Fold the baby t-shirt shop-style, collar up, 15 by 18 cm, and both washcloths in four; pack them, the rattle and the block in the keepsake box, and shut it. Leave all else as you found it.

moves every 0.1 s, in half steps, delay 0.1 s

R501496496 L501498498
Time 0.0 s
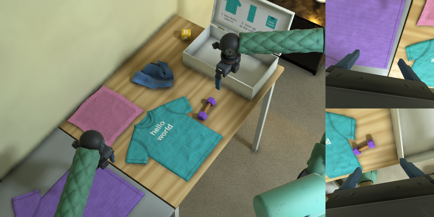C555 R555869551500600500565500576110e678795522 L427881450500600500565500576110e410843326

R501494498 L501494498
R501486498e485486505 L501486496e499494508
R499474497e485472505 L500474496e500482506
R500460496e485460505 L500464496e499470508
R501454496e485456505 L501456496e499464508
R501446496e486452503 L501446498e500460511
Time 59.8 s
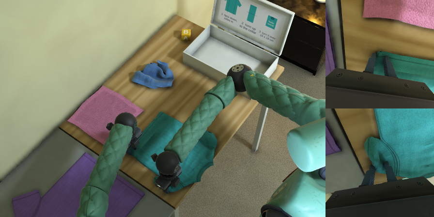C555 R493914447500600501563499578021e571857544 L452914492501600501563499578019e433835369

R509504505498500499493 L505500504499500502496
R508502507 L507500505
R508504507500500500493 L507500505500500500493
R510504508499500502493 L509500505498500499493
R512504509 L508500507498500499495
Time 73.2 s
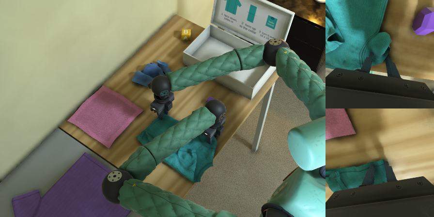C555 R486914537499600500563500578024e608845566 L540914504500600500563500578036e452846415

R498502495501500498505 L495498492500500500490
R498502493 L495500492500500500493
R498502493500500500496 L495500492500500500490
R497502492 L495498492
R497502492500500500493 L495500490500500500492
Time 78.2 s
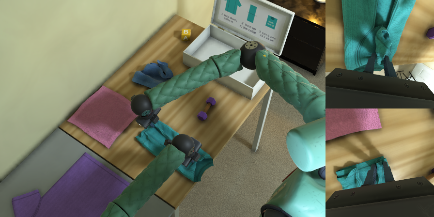C555 R476911524516597520561475575020e585840558 L519908478520595525560468573024e435849363

R495498492484500513500 L494500489482500514500
R495498492484500513500 L494500489482500514500
R494500489484500513500 L491500486482500514500
R494498489487500512500 L487500484483500515500
R492498488488500508500 L480500479484500513500
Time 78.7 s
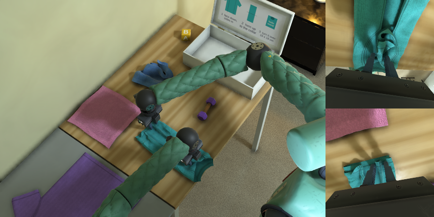C555 R474911522504600505563494577024e591844560 L515909475506600508563490577028e435843372

R492498486491500507500 L478500479487500510503
R491498484493500506500 L476498478488500508500
R491496486496500505500 L476498478491500507500
R491496486 L476498478
R491498486 L476500478
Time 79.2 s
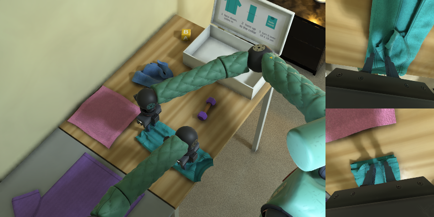C555 R471912518500600501563499578024e591846559 L509909469500600500563499578031e434840370

R491498486 L478498479e494492472
R491494486500500500504 L478496479
R492484486 L480482479
R494470489e483488495 L482466480
R497460492 L489452485
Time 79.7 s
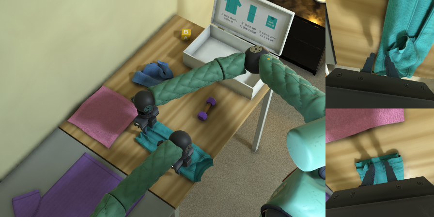C555 R469909515500600501563499578028e588845558 L503906464501600501563499578031e432837362

R500458496 L495450490
R501468496 L501460496
R503476499 L500472500
R502488501
hold
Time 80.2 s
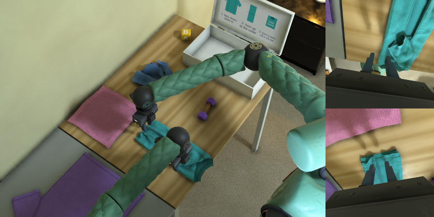C555 R469902515500600501563499578028e587842559 L502898463501600501563499578031e431833360

L503498499
hold
R503496499499498502500
R505494504499494502500 L495496502499504502500
R509492510499490502503 L487494506502512501500
R516488519499480502500 L473492509503522499500
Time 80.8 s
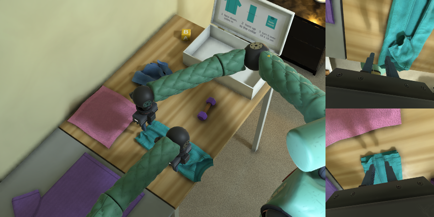C555 R469902515500600500561500579028e588842559 L501898464500600500565500576031e431832360

R522486526499470502503 L461492513503530499500e497486486
R524486531499466504500 L457490517504534500500e498486489
R525486529497464503500 L456490519504536500503e498490489
R525488529497464503500 L457492522504538500500e498494493
R523488524499462504500 L459494523504538500500e499494497
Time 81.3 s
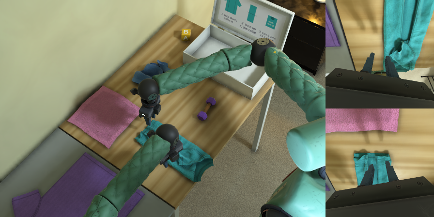C555 R474899522497600498536503593032e597839564 L491896468502600503584496555031e430828356

R520490521499464504500 L461494523504538500500e499494502
R515490517499464504503 L462494526504536500500
R513492516499464504500 L464496527504536500500
R512492513499462504500 L463496529504538500500
R509494505499462504500e502498501 L465496529504538500500
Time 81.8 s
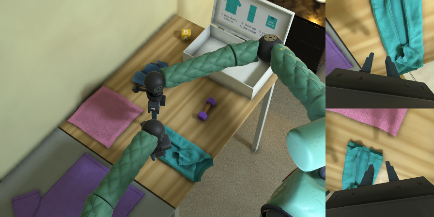C555 R478897528495600496503505600035e603838566 L480896475505600506597494523034e430826356

R504496501499464504500e498498499 L467496530504538500503
R503498499498464506500 L469498531506536502500
R503498499500464506500 L470500533506536502500
R503500497500462506500 L472502539507536503500
R501500496500462506500 L475502542507536503500
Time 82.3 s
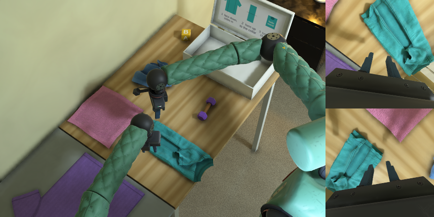C555 R479897528493599492469505595035e605837567 L471896483507599508599494489037e430826359

R502502494500462506500 L479504543507536503500
R500502494500464506500 L481506544506536500500e506508541
R501504492500464506500e491504496 L482508547506536500500e506508545
R500506489500464506500 L484506547507536503500e508510546
R498506489502464507500 L486508548507534503500
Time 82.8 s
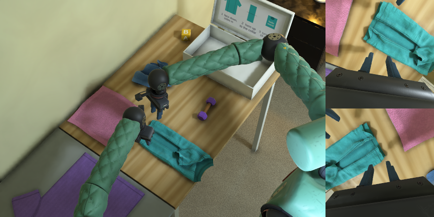C555 R479899527490599489439503579035e606837567 L465898495509599512590497457037e431827368

R497508486500466504500 L489508545506532502500
R498506489500474504500 L493506534504524501500
R499502491499484502500 L498502523504516501500
R500498494499494502500 L500500511502508501500
L499498502
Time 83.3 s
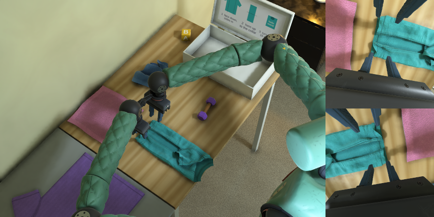C555 R478901524490599486422500563035e605839567 L463900505511599513578500438037e433829374

hold
hold
hold
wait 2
R499498497 L500496496
hold
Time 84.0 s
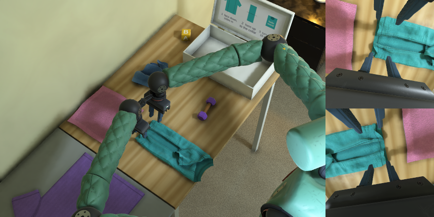C555 R478901524489598486422500563035e605839567 L463900505511599513578500437037e432829374

hold
R503496499
hold
R501504498 L503506499
R500518496 L504518500
R500532494500500500503 L504532500
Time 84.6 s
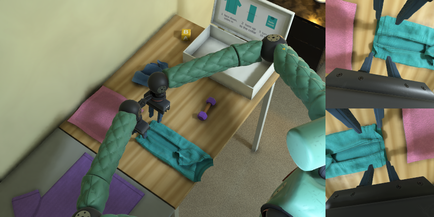C555 R478904524489598486422500563035e605840566 L463903505511599513578500437037e433830374

R502542494 L504542500
R501540496 L503540499e506524511
R501534496 L503534497e506518513
R501522498 L503524499
R503516499502500501497 L503516499
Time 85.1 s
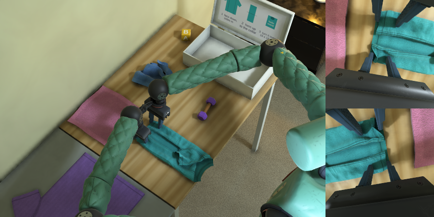C555 R477913523489598486422500563038e605845565 L463912505511599513578500437037e433834375

R503510499 L501508498
hold
R503506499500500500496 L503502499500500500495
R503504497 L503502497
R507504494498500499494 L506500496500500500490
